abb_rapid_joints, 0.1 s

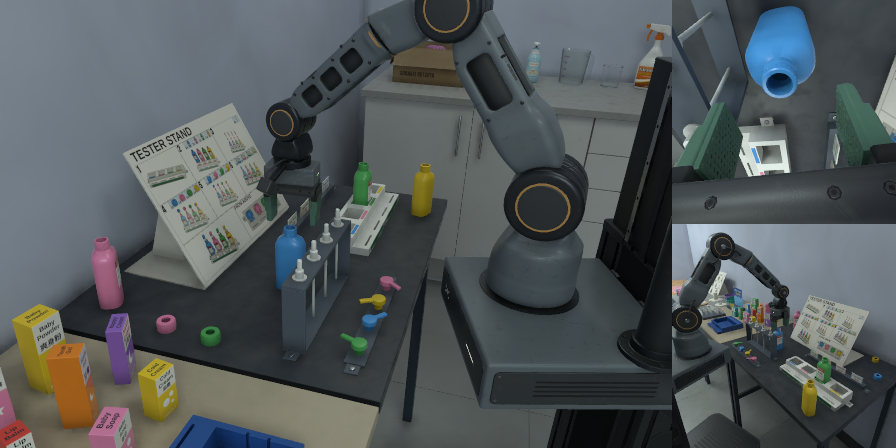R joints 26 27 106 0 48 -103, 459 -198 153, -1 0 -100, 97 -23 -1, 74. Torso joints 516. Base. Camera 404 788 609, -3 -90 -44, -100 2 2
MoveAbsJ [26.4,27.1,105.6,-0.3,47.6,-103.0], vmax, fine, tool0;
g_MoveTo 74.3;
Set_torso [516.5];
Set_base [0.0,0.0,0.0];

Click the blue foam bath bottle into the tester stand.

MoveAbsJ [25.5,27.4,105.9,-0.3,47.0,-102.1], vmax, fine, tool0;
